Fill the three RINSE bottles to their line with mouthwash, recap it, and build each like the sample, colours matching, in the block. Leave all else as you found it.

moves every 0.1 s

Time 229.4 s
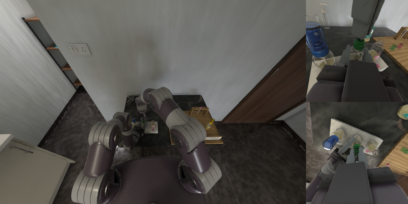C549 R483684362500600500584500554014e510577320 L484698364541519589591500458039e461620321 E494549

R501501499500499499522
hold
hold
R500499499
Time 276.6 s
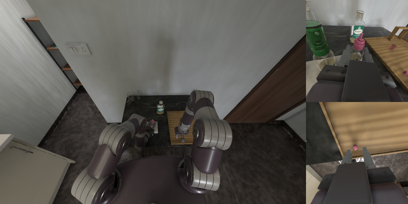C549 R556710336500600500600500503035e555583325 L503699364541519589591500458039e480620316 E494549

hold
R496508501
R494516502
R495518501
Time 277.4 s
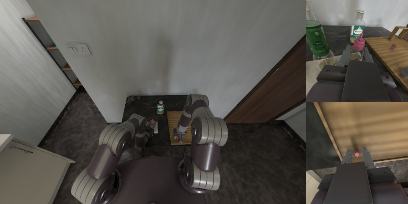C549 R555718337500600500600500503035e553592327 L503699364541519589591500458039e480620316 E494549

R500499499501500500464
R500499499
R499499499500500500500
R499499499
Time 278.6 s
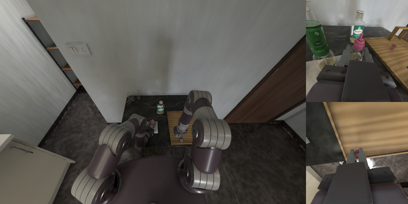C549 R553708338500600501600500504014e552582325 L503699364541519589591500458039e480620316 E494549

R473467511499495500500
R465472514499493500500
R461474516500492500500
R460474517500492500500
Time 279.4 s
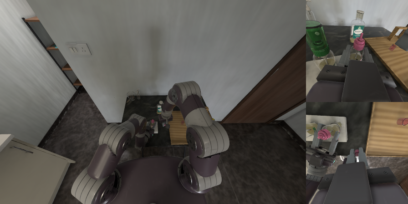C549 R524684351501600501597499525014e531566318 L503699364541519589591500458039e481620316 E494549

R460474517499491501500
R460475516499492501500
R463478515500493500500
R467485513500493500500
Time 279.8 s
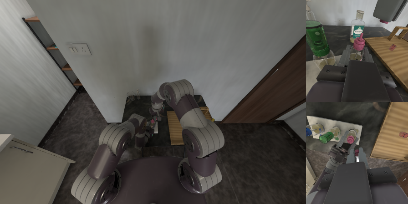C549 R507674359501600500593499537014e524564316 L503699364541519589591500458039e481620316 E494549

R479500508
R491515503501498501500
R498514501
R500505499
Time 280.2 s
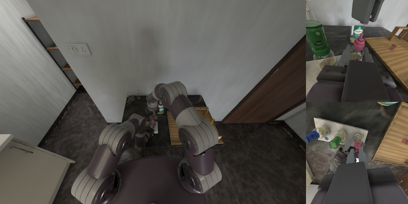C549 R502677361500600500591500541014e521568319 L503699364541519589591500458039e481619316 E494549

hold
hold
hold
hold
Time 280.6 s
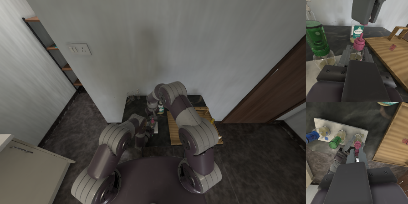C549 R502677361500600500591500541014e521568319 L503699364541519589591500458039e481620316 E494549

hold
R501507499
R502514499
R502512500
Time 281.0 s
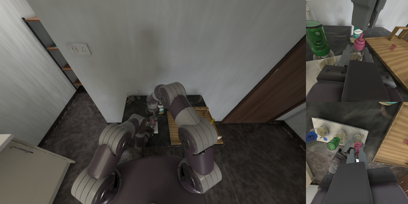C549 R502680361500600500591500541014e520570320 L503699364541519589591500458039e481620316 E494549

R501507500
R500507499
R500509498
R500508498
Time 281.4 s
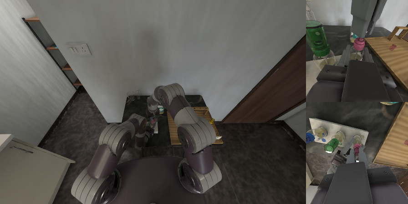C549 R502684362500600501591500541014e520572321 L503699365541519589591500458039e481620317 E494549

hold
hold
R501501498
R500498498
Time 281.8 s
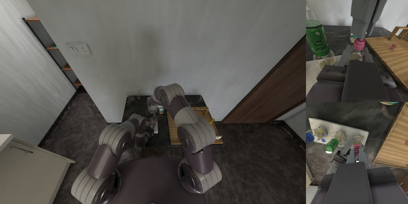C549 R502684362500600501591500541014e520572321 L503699365541519589591500458039e481620316 E494549

R500497499
hold
hold
R500499499
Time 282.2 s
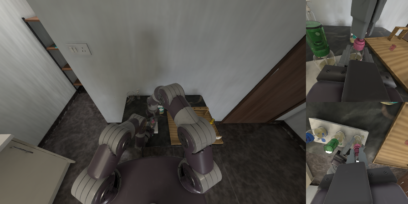C549 R502683361500600500591500541014e520572321 L503699364541519589591500458039e481619316 E494549

R500501499499500500522
R500501499
hold
hold
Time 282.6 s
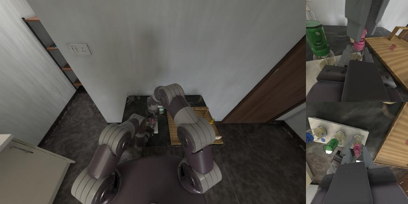C549 R502684361500600499591500541036e520573321 L503699364541519589591500458039e481619316 E494549

R500496499
R500482499
R502469499501501500512
R512471501500504500500
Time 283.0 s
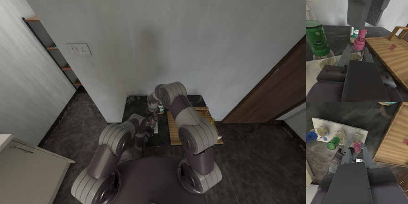C549 R503677361500600500591500540047e521568319 L503699364541519589591500458039e481620316 E494549

R524482503500507500500
R537499505500510500500
R548514506499512499500
R552519507500513499500
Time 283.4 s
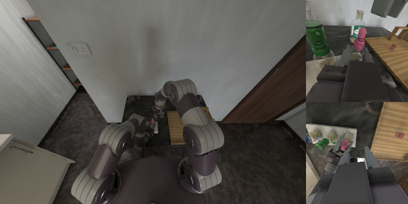C549 R515675363500600500596500530048e530566320 L503699364541519589591500458039e481620316 E494549

R552520507500514500500
R551520506500514500500
R551520506501514499500
R552520506501514499500
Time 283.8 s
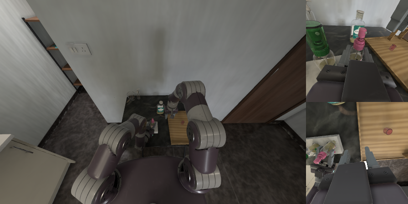C549 R540685367499600499600501507048e542571325 L503699364541519589591500458039e480619316 E494549

R552519507500514499500
R552519507500514499500
R551520507501514498500
R548522506501513498500
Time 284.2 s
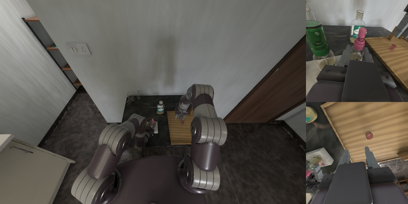C549 R562694370499600499599501486048e556580330 L503699364541519589591500458039e480619316 E494549

R543524505501512499500
R527527503501508499500
R511528501
R502518500
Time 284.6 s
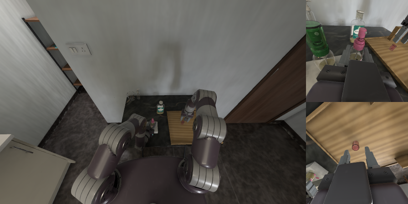C549 R574705371499600499597500474048e564591333 L502699364541519589591500458039e480619316 E494549

hold
hold
hold
hold
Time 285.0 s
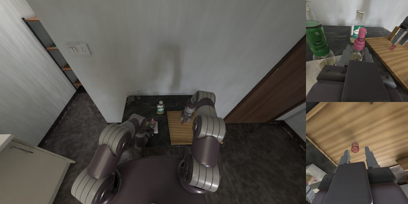C549 R574707371500600500597500474048e564592333 L503699364541519589591500458039e480620316 E494549

hold
hold
hold
R498498500
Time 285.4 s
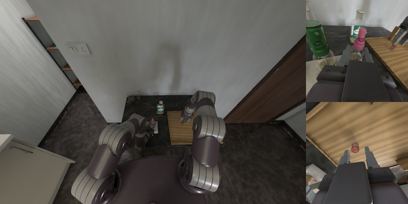C549 R574707371500600500597500474048e564592333 L503699364541519589591500458039e480620316 E494549

hold
hold
hold
R497510500
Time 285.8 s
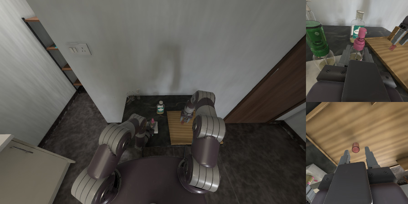C549 R574707372500600500597500474048e564592333 L503699364541519589591500458039e480620316 E494549

R495521502500499500500
R495525501
R498522499
R499513498
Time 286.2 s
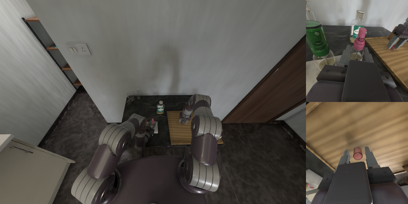C549 R573717372500600499597500475048e563601335 L503699364541519589591500458039e480619316 E494549

hold
hold
R499498499501500500460
R500499499500500500460
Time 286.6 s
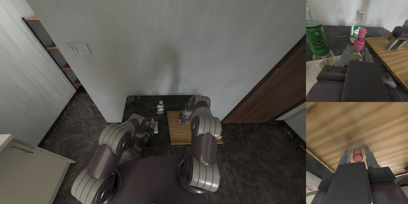C549 R573718372500600500597500475048e563602335 L503699364541519589591500458039e480620316 E494549

R500499499500500500464
hold
hold
hold
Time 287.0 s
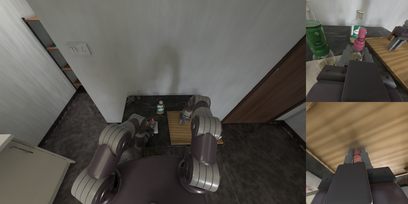C549 R573718372500600500597500475025e563602335 L503699364541519589591500458039e480620316 E494549

R499484500
R498469499
R489462497500497500500
R478463496499494500500
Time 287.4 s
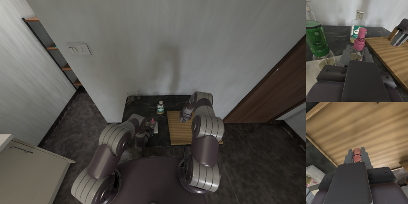C549 R571708372500600501597500477025e562593334 L503699364541519589591500458039e480620316 E494549

R465467494499491500500
R456472492499488500500
R452475491499487501500
R451475492499487501500
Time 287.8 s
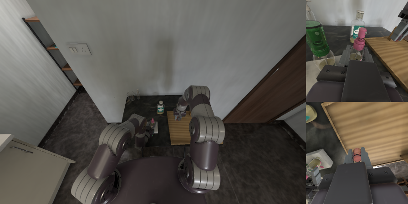C549 R554695370500600500600500493025e551580330 L503699364541519589591500458039e480620316 E494549

R451475491500487501500
R451475491500487501500
R451476491499487501500
R451476491499487500500
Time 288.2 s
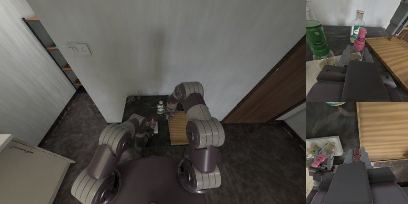C549 R534685366500600500599500512025e538572325 L503699364541519589591500458039e481620316 E494549

R451475491500487500500
R451475491500487501500
R452475491499487501500
R454478492499488501500
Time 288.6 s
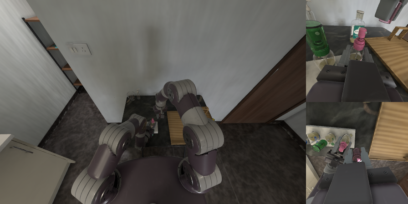C549 R514675363500600500595499530025e527565319 L503699364541519589591500458039e481620316 E494549

R463492494500490501500
R475508495500493500500
R488518497
R496521498
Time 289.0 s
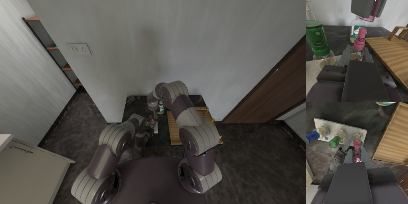C549 R502676362501600500592499540025e521568319 L503699364541519589591500458039e481620316 E494549

R500522499500500501500
R500519499
R500511499
hold
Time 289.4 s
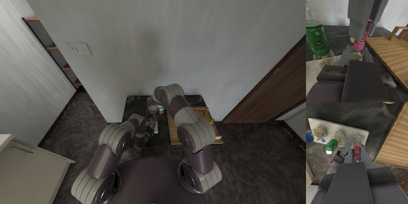C549 R502684361500600500592500540025e520573321 L503699364541519589591500458039e481619316 E494549

hold
R500499499
hold
hold
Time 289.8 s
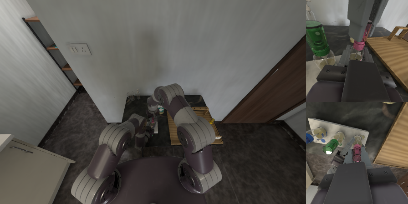C549 R502685361500600500592500540025e520573321 L503699364541519589591500458039e481620316 E494549

hold
R500500499
R500501499
R500502499
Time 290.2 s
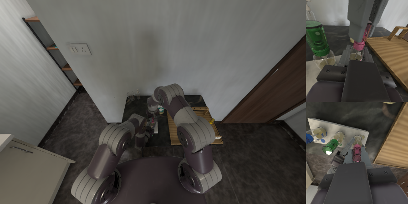C549 R502685361500600500592500540025e520573322 L503699364541519589591500458039e481620316 E494549

R500503499
R500504499
R500503499
R500501499
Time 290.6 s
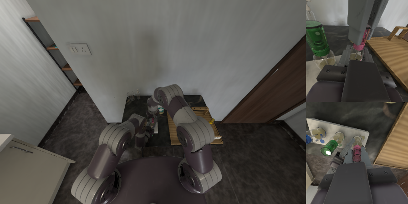C549 R502687361500600500592500540025e520575322 L503699364541519589591500458039e481620316 E494549

hold
hold
hold
R500500499
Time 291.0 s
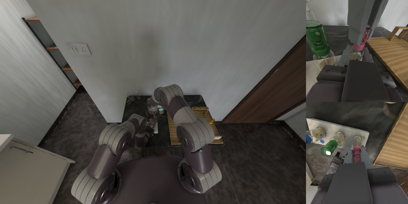C549 R502687362500600500592500540025e520575322 L503699364541519589591500458039e481620316 E494549

hold
hold
R501504499
R501507499
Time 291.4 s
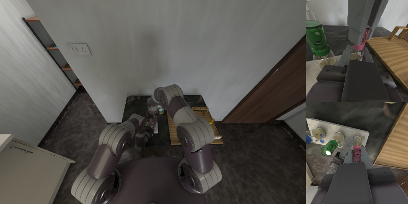C549 R502687362500600500592500540025e520575322 L503699364541519589591500458039e481619316 E494549

R500507498
R500506498
R501502498
R501498498
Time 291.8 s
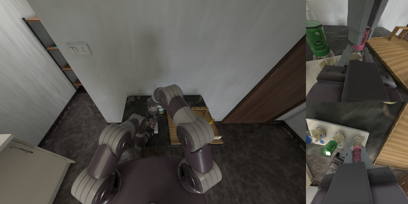C549 R502687362500600501592500540025e519575323 L503699365541520589591500458039e481619317 E494549

hold
R500497498
hold
hold
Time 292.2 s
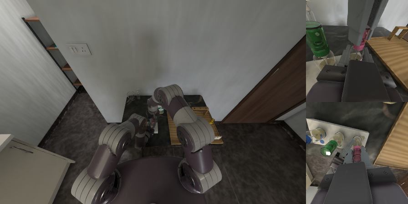C549 R502687361500600501592500540025e520574322 L503699364541519589591500458039e481619316 E494549

hold
R500500498 L499500499500500500521
R500501498499500500521
L500499499
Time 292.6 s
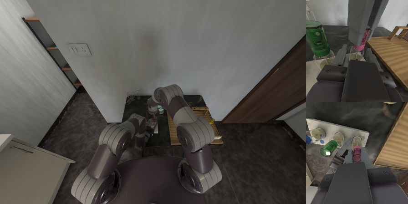C549 R502687361500600501592500540025e519575322 L503699364541520589591500458060e481619316 E494549

hold
hold
R500498500
R500490500
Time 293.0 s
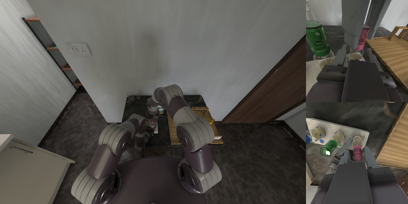C549 R502687361500600500592500540046e520575322 L503699364541519589591500458060e481619316 E494549

R500480499 L499499498
R500474499 L495497488
R500471499 L489494476
R502467499 L485492469
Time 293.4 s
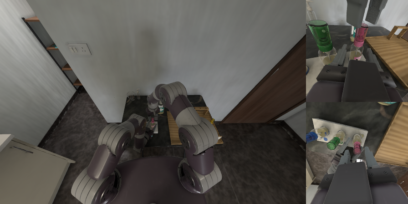C549 R502677361500600500592500540046e521568319 L500698359541520589591500458060e480619315 E494549

R506465498500501499524 L483490467
R516469497500504499500 L480484472
R527477496499507500500 L476478480
R536485495499510500500 L471470488
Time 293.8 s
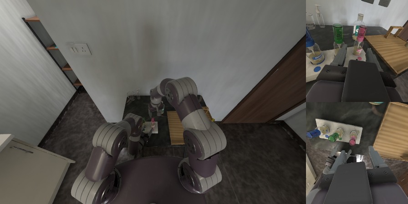C549 R509664361500600500594500535070e527559314 L492691348541520589591500458060e475614315 E494549

R542490494500512500500 L468465493
R544492493500512499500 L471469495
R543493493500511499500 L478475496
R537495494500510499500 L488485498
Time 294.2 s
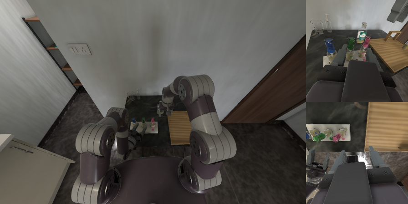C549 R527661358500600500598500518070e537554310 L480678345541520589591500458060e458603317 E494549

R528496496500507499500
R516497498500504499500
hold
hold
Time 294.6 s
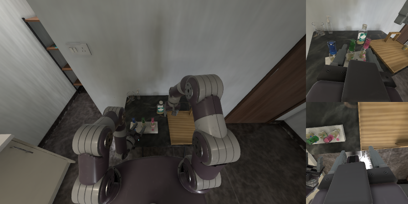C549 R535660357500600500599500511070e540553309 L479677345541519589591500458060e456602317 E494549

hold
hold
hold
L501499499
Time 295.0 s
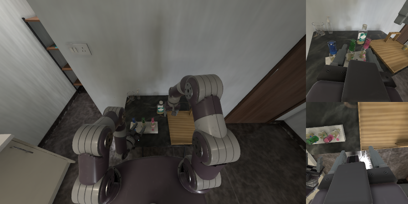C549 R535660357500600500599500511070e540553309 L479677345541519589591500458060e456602317 E494549

hold
hold
hold
hold
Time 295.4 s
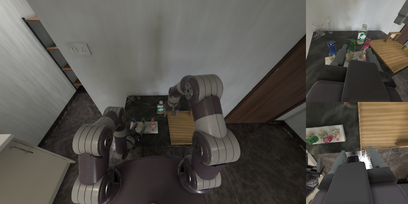C549 R535660357500600500599500511070e540553309 L479677345541519589591500458060e457602317 E494549

hold
hold
hold
hold
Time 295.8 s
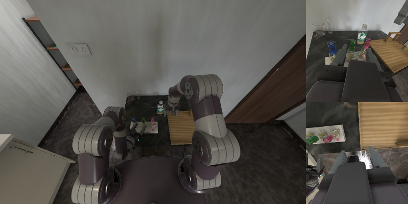C549 R535660357500600500599500511070e540553309 L479677345541519589591500458060e457602317 E494549

hold
hold
hold
hold
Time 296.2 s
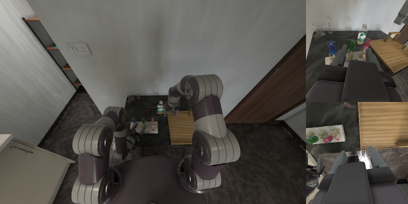C549 R535660357500600500599500511070e540553309 L479677345541519589591500458060e457602317 E494549

hold
hold
hold
hold
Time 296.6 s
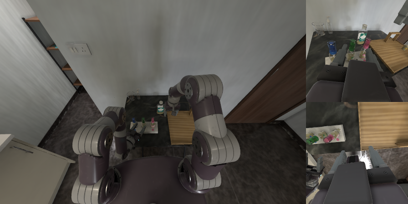C549 R535660357500600500599500511070e540553309 L479677345541519589591500458060e457602317 E494549

done
